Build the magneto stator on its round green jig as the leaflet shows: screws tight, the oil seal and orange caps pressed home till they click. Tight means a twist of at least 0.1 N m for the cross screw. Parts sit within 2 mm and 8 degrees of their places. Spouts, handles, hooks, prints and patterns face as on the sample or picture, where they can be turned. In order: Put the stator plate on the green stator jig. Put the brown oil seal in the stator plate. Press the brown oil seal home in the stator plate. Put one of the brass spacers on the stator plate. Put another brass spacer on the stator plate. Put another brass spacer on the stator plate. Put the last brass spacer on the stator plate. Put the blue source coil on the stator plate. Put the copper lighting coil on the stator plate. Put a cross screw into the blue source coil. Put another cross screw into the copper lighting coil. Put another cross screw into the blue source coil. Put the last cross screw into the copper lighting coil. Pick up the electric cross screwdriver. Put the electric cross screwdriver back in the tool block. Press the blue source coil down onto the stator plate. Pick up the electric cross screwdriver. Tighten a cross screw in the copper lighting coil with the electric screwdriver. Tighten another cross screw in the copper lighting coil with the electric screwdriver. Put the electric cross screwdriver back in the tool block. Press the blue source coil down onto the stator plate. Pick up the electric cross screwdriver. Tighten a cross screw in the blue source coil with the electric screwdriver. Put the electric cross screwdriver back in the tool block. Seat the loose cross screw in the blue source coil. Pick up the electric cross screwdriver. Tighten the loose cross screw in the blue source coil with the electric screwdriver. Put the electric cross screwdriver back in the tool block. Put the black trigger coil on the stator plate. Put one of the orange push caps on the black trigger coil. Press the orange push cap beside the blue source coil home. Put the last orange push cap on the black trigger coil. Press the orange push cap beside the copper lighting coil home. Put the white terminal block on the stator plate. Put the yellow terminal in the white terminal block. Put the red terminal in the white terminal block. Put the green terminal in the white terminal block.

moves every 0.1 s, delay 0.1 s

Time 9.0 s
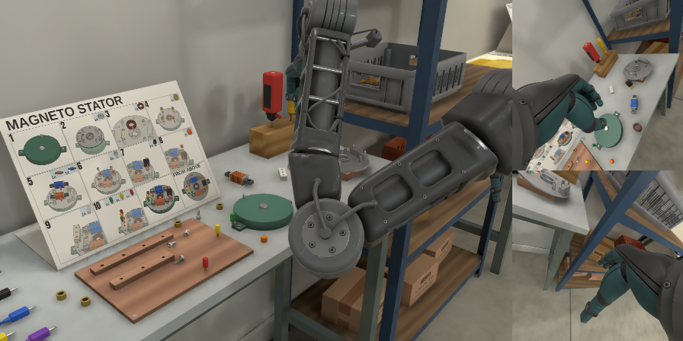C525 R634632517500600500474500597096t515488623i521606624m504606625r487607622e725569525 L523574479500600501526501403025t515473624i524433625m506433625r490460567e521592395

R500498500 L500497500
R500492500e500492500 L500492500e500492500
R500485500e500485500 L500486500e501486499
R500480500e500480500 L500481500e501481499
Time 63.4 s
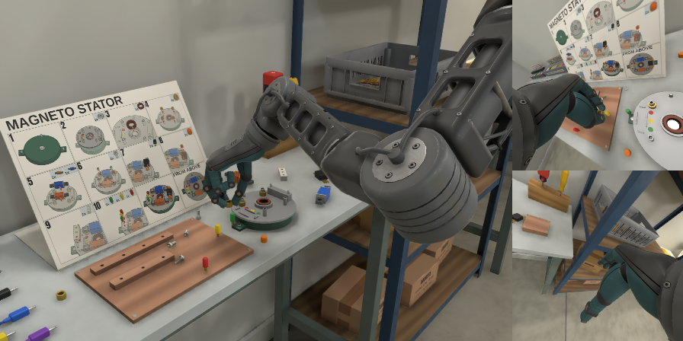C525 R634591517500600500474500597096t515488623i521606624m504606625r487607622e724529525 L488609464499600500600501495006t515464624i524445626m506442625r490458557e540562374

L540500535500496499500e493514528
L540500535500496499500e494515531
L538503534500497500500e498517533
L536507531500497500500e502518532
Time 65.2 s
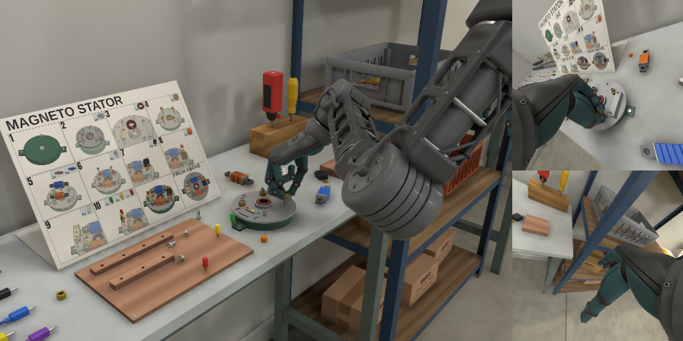C525 R634591517500600500474500597096t515488623i521606624m504606625r487607622e725529525 L513618486498600500600502504006t516465624i524445626m506443625r490458557e541574395

L500504500
L500504500
L500505500
L500507500
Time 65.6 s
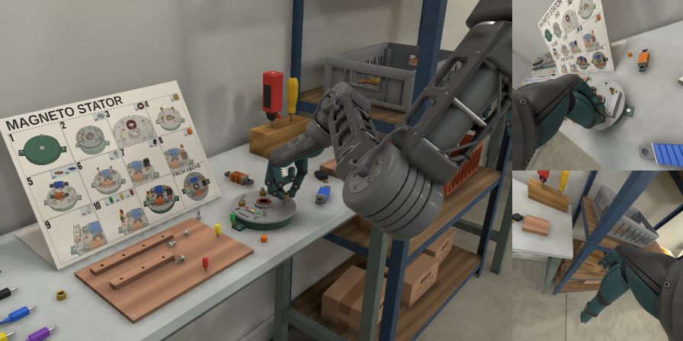C525 R634591517500600500474500597096t515488623i521606624m504606625r487607622e725529525 L513619486498600500600502504006t516465624i524445626m506443625r490458557e541574395

L500508500
L500507500
Lt500493498i499505498
L500501500
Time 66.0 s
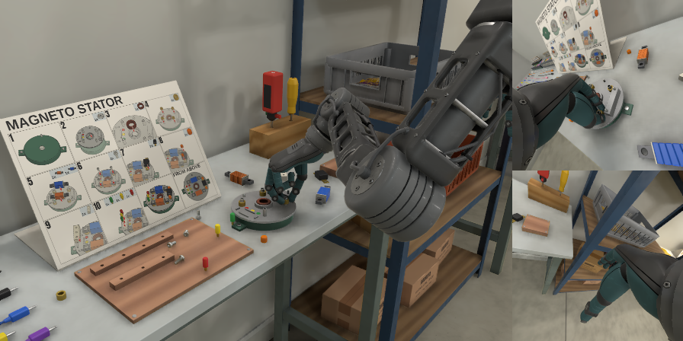C525 R634591517500600500474500597096t515488623i521606624m504606625r487607622e725529525 L513622486498600500600502504006t516465624i524445626m506443625r490458557e542574395

hold
hold
Lt500496499i500502499m500502499
Lt501500500i500500501m500501500
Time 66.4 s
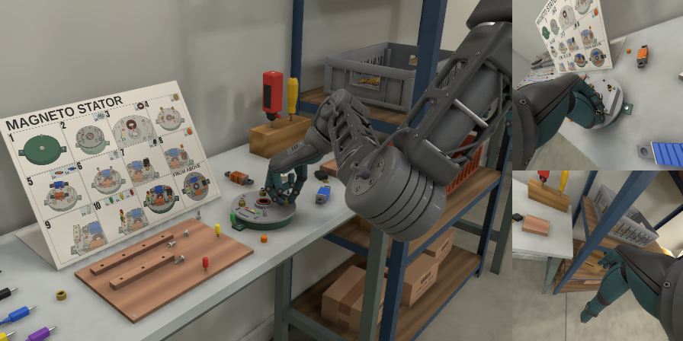C525 R634591517500600500474500597096t515488623i521606624m504606625r487607622e725529525 L513622486498600500600502504006t515465624i524445626m506443625r490458557e542574394

Lt500502500i500498500m500498500
Lt500504500i500496500m500496500
L500500500t500508500i501486500m500492500r500501502
Lt500506500i500490499m500492500r500501505
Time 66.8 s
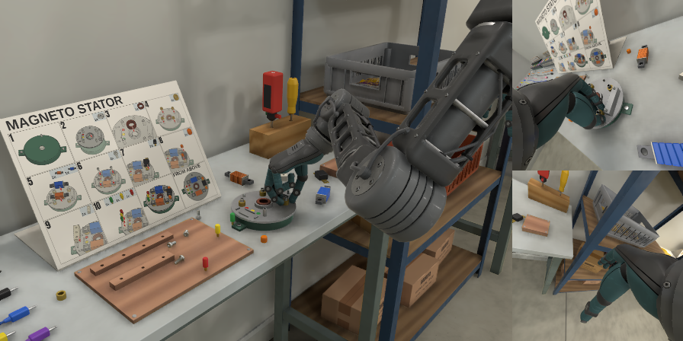C525 R634591517500600500474500597096t515488623i521606624m504606625r487607622e725529525 L513622486498600500600502504012t515468624i524441626m506440625r490458557e542574394

Lt500503500i499495499m500496500r500501505
Li499501499r500501505
Lr500501504
hold
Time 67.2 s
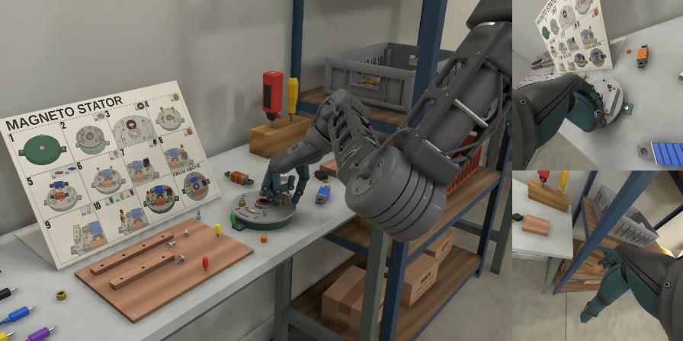C525 R634591517500600500474500597096t515488623i521606624m504606625r487607622e725529525 L513622486498600500600502504023t515473624i524434625m506434625r490459563e542574394

L499494499r500500502
L497483498
L487478491500501500500e490488490
L474483481500502500500e488482479
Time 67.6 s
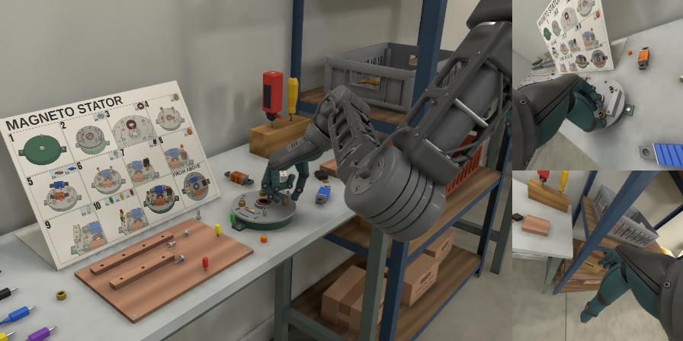C525 R634591517500600500474500597096t515488623i521606624m504606625r487607622e725529525 L512618485498600501600502503023t515473625i524434625m506434625r490460566e540572393

L463491473500503500500e491479472
L459497469500504500500e495480470
L458500468500504500500e498481471
L458501468500503500500e501484474
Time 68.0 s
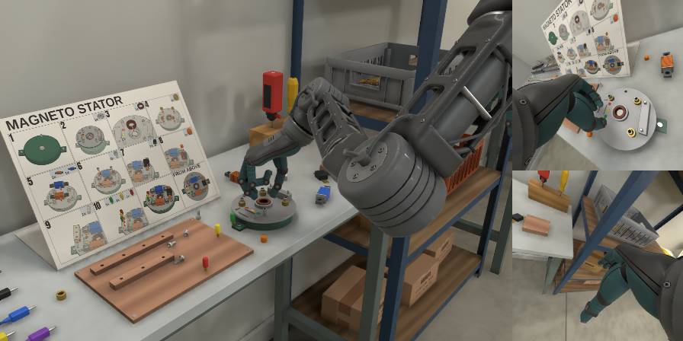C525 R634591517500600500474500597096t515488623i521606624m504606625r487607622e725529525 L496614474498600501600502498023t515473625i524434625m506434625r490460566e537564380

L457500469500503500500e501485478
L457500469500504500500e502486481
L457500468500504500500e502487484
L458500468500503500500e501488487
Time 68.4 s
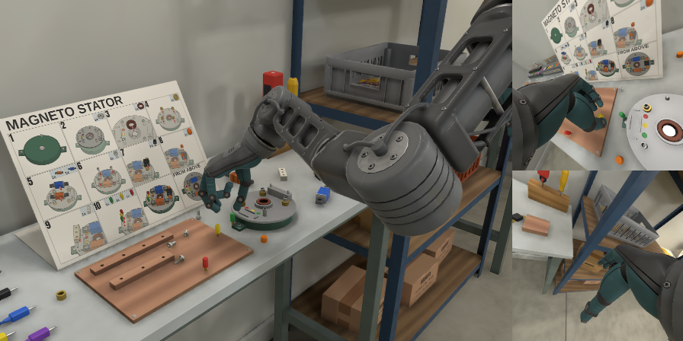C525 R634591517500600500474500597096t515488623i521606624m504606625r487607622e725529525 L478614461498600501600502493023t515473625i524434625m506434625r490460566e538558372

L458500469500503500500
L458500469500504500500
L458500468499504500500
L458500468499504500500e493488497
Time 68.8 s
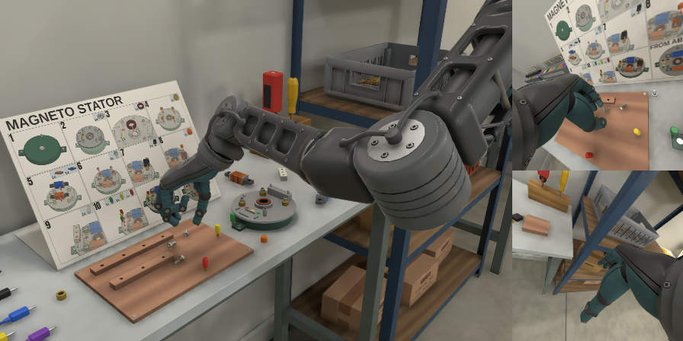C525 R634591517500600500474500597096t515488623i521606624m504606625r487607622e725529525 L460614447499600501599501487023t515473625i524434625m506434625r490460566e537553369

L457500469500503501500e491487499
L457500469500503501500
L458500468500504500500
L458500469500504500500
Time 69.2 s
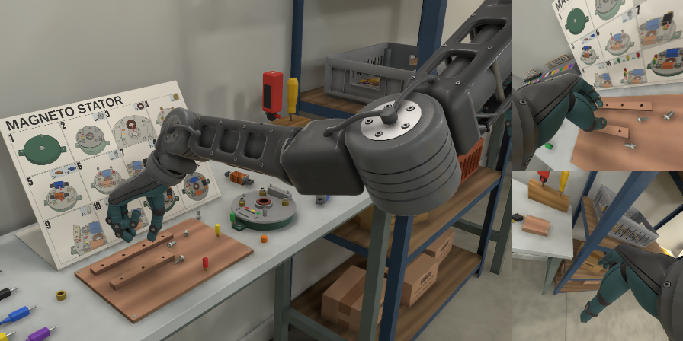C525 R634591517500600500474500597096t515488623i521606624m504606625r487607622e725529525 L441614434499600501598501482023t515473625i524434625m506434625r490460566e533548369

L457499469500503500500
L458501469500503500500
L463508473500503500500
L472518479499503500500
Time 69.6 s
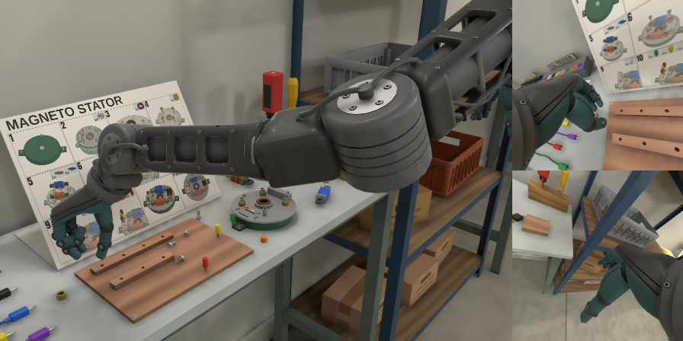C525 R633591517500600500474500597096t515488623i521606624m504606625r487607622e725529525 L423614421500600502597501477023t515473625i524434625m506434625r490460566e526545377

L482524486499502501500
L491525493
L497519498
hold
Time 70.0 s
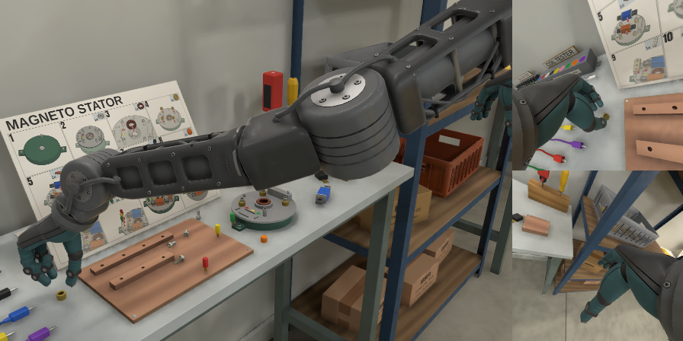C525 R634591517500600500474500597096t515488623i521606624m504606625r487607622e725529525 L417623416499600501597501475023t515473625i524434625m506434625r490460566e523548385

hold
hold
hold
hold
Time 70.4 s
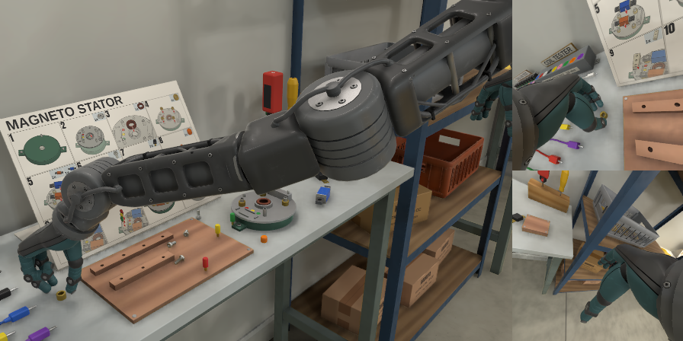C525 R634591517500600500474500597096t515488623i521606624m504606625r487607622e724529525 L416624416499600501597501475023t515473625i524434625m506434625r490460566e523548385

hold
L501504500
L501508500
L501509501
L500507501
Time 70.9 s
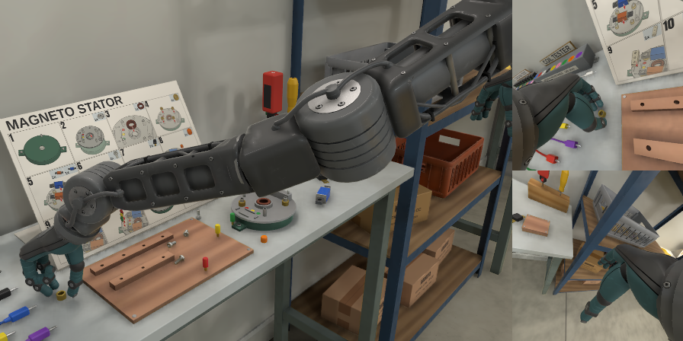C525 R634591517500600500474500597096t515488623i521606624m504606625r487607622e725529525 L417627416499600501597501475023t515473625i524434625m506434625r490460566e523549387

L499504500
hold
L500500500
Lt499499500
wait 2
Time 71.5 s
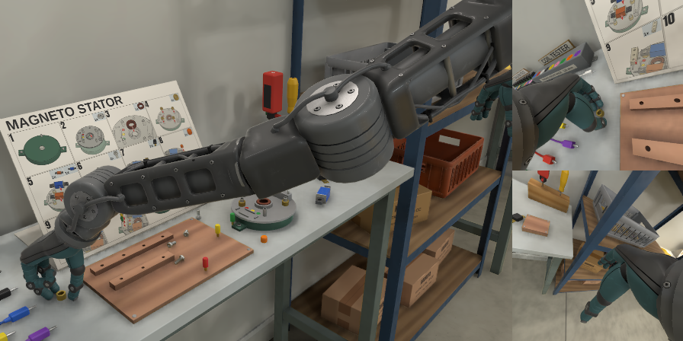C525 R634591517500600500474500597096t515488623i521606624m504606625r487607622e725529525 L417628416499600501597501475022t515472625i524434625m506434625r490460566e523549388

Lt500495500i500504500m500505500
Lt500495500
Lt500495500i500504500m500505500
Lt500495500i500504500m500505500
Lt500495500i500504500m500505500
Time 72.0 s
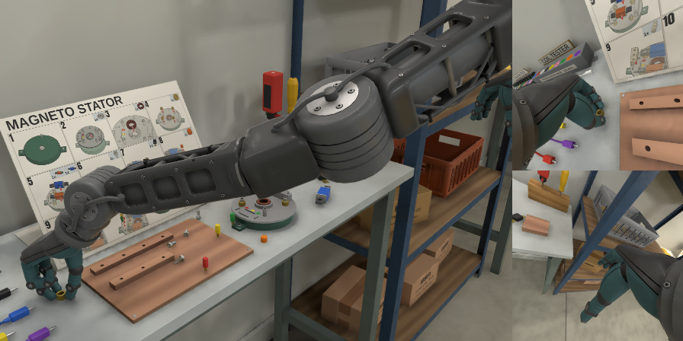C525 R634591517500600500474500597096t515488623i521606624m504606625r487607622e725529525 L417628416499600501597501475012t515467625i524439625m506440626r490460566e523549388

Lt500495500i500505500m500505500
Lt500499499i500505500m500501499
Li500505500m500500499
Lt500493498i500501499m500503498
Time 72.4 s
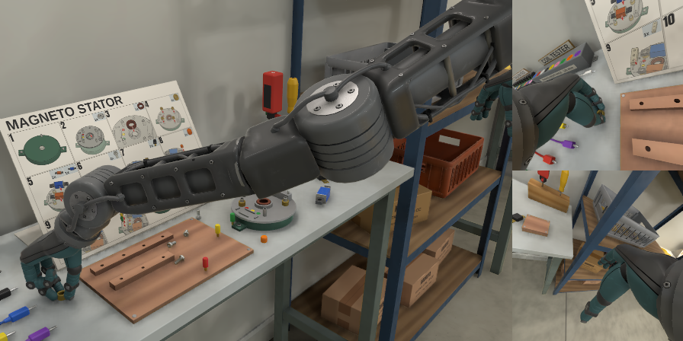C525 R634591517500600500474500597096t515488623i521606624m504606625r487607622e725529525 L417628416499600501597501475008t515466625i524444626m506442625r490460566e523549388

Lt501490498i499501499m500505499r500500497
Lt501491498i499500499m500504499
Lt501493498i499502499r500500497
Lm500504498r500500497
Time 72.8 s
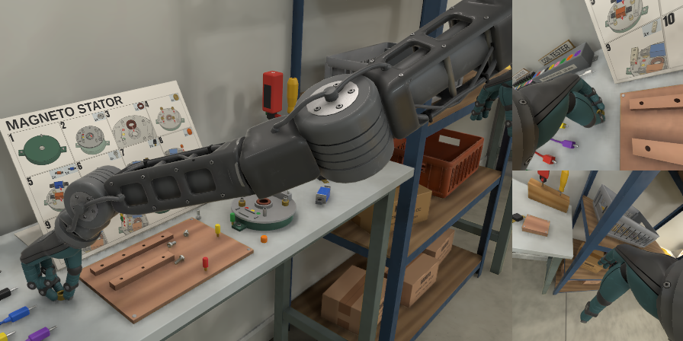C525 R634591517500600500474500597096t515488623i521606624m504606625r487607622e725529525 L417628416499600501597501475006t515464625i524442625m506443626r490460563e523549388

Li499503499
hold
L500494500r500499498
L501482500500501500500t500493498e499489486
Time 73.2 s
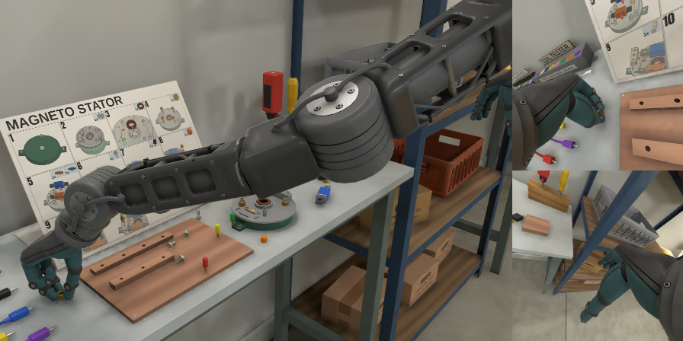C525 R634591517500600500474500597096t515488623i521606624m504606625r487607622e725529525 L417627416499600501597501475007t515464625i523442625m507443626r490459560e523549387

L503471501500502500500i500504499
L507465505500503500500
L516467511500507499500m499505498r500499499
L527473517500511499500t500492498
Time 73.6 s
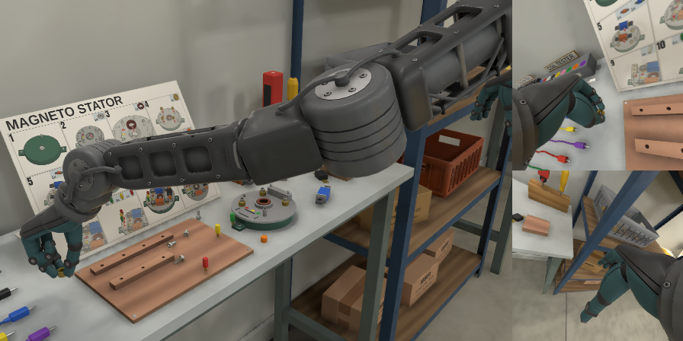C525 R633591517500600500474500597096t515488623i521606624m504606625r487607622e725529525 L420614419499600501595501469006t515464625i524443625m507443626r490458559e524543377

L535482523500515500500t500491498
L540491528500517500500r500500499e521512481
L543497530501519499500e520515486
L544500531501519499500e517511488
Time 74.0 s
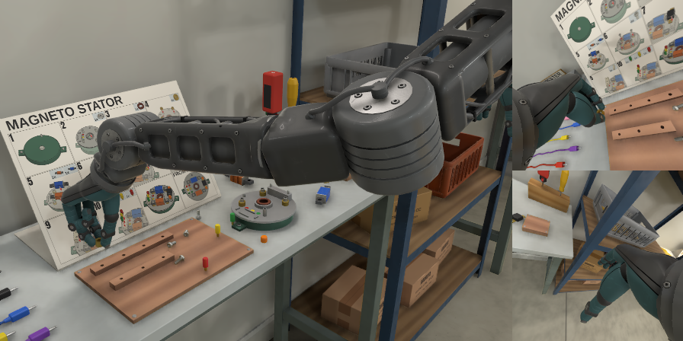C525 R634591517500600500474500597096t515488623i521606624m504606625r487607622e725529525 L437609430499600501585501447006t515464625i524443625m506443626r490458558e532546368

L543500530500519499500e517515493
L543500531500519500500e516515495
L544500531501519500500e511507494
L544501530500519499500
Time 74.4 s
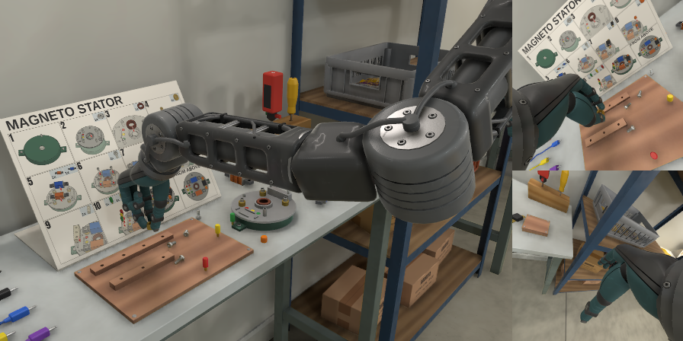C525 R634591517500600500474500597096t515488623i521606624m504606625r487607622e724529525 L455608443498600501567502426006t515464625i524443625m506443626r490458558e539550364

L543501529500519499500
L543500530501519499500
L543500530501519499500e507511503
L543500530500519499500e506512505
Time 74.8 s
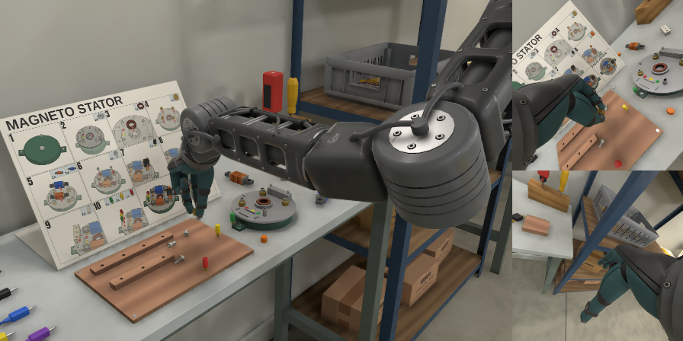C525 R633591517500600500474500597096t515488623i521606624m504606625r487607622e725529525 L474609455499600501544501410006t515464625i524443625m506443626r490458558e541552364

L544500530500519500500
L543500530500519500500
L541502528500519499500
L540506527500518499500
